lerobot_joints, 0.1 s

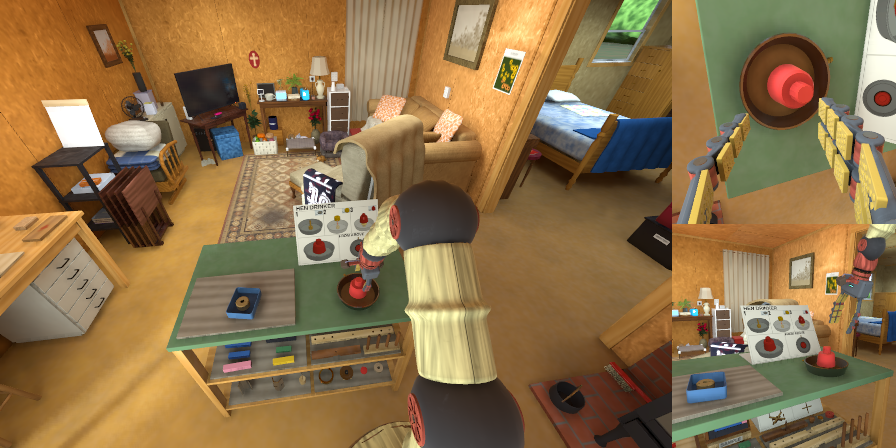R joints 22 13 30 101 1 14 83, 605 -228 219, 35 -13 -93, 89 -25 37, 70. Torso joints 347. Camera 55 152 1010, 70 -34 -63, -43 -90 0
{"j1.pos": 21.9, "j2.pos": 13.1, "j3.pos": 30.4, "j4.pos": 100.7, "j5.pos": 1.3, "j6.pos": 13.8, "j7.pos": 83.0, "grip.pos": 53, "t1.pos": 347.1}

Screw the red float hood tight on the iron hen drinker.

{"done": true}
